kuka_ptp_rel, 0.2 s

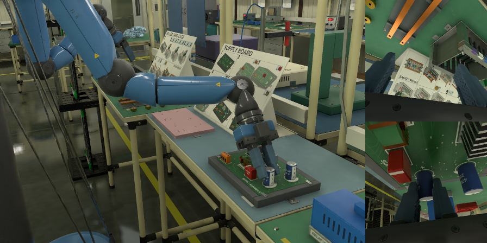R joints 25 19 70 -37 -76 74, 493 -553 52, -5 -63 -78, 100 -7 0, 24. L joints 23 -7 135 0 -98 1, 430 363 214, 47 20 -86, -40 92 -1, 94. Torso joints 740. Camera -11 -1148 468, 40 85 -34, 90 -44 -4

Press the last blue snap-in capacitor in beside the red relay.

R: PTP_REL {A1 0.08, A2 0.04, A3 0.01, A4 0.10, A5 -0.03, A6 -0.13}
R: GRIP(0.6)
L: PTP_REL {A1 -0.05, A2 -0.03, A3 -0.02, A4 -0.03, A5 0.06, A6 0.03}
